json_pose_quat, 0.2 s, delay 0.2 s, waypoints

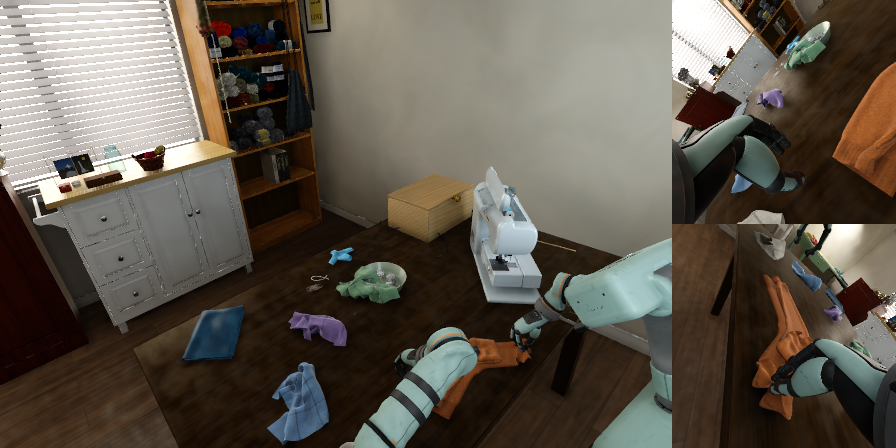R 462 -168 37, -3 -4 -100, 57 82 -5, 0, tips 13 34 106, 18 44 106, 2 40 106. L 509 189 119, 0 1 -100, -100 -9 0, 35, tips 13 -16 104, 18 -63 106, 3 -63 105. Base. Camera 84 600 845, 77 -44 -47, -54 -84 -8
{"right": {"position": [0.462, -0.168, 0.037], "rotation": [0.009, -0.300, -0.954, 0.022], "gripper": 0.000, "thumb": [0.013, 0.034, 0.106], "index": [0.018, 0.044, 0.106], "middle": [0.002, 0.040, 0.106]}, "left": {"position": [0.509, 0.189, 0.119], "rotation": [0.005, -0.739, 0.674, 0.002], "gripper": 0.035, "thumb": [0.013, -0.016, 0.104], "index": [0.018, -0.063, 0.106], "middle": [0.003, -0.063, 0.105]}, "base": [0.000, 0.000, 0.000]}

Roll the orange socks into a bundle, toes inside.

{"right": {"position": [0.474, -0.151, 0.059], "rotation": [0.015, -0.299, -0.953, 0.039], "thumb": [0.014, 0.052, 0.099], "index": [0.017, 0.034, 0.102], "middle": [0.004, 0.035, 0.103]}, "left": {"position": [0.509, 0.189, 0.118], "rotation": [0.004, -0.738, 0.674, 0.002], "index": [0.017, -0.064, 0.105], "middle": [0.003, -0.064, 0.105]}}
